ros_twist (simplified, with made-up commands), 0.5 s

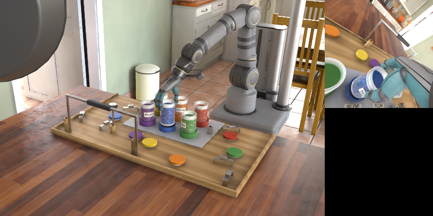R 451 -158 115, 0 0 -100, 86 -50 0, 49, tips 13 9 105, 20 70 105, 5 70 105. Base. Camera 1581 474 705, -78 -46 -42, -51 86 2

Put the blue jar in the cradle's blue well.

twist: {linear: {x: -0.001, y: -0.001, z: -0.032}, angular: {x: 0.00, y: 0.00, z: 0.00}}
gripper: {position: 0.034}
thumb: {thumb_x: 0.000, thumb_y: 0.000, thumb_z: 0.000}
index: {index_x: 0.000, index_y: 0.000, index_z: 0.000}
middle: {middle_x: 0.000, middle_y: 0.000, middle_z: 0.000}
cmd_vel: {linear: {x: 0.000, y: 0.000}, angular: {z: 0.000}}
